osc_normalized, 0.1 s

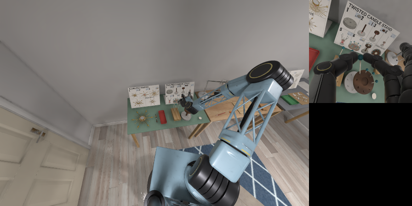R 767 43 1151, 80 16 -57, 44 -81 38, 9, tips 0 -17 176, 30 95 176, 0 15 178, -30 94 176. Base. Camera 13 217 2011, 60 11 -79, 18 -98 0

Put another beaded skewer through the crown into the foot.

[0.005, -0.014, -0.027, 0.000, 0.000, 0.000, 1.00, 0.000, 0.000, 0.000, 0.000, 0.000, 0.000, 0.000, 0.000, 0.000, 0.000, 0.000, 0.000, 0.000, 0.000, 0.000]
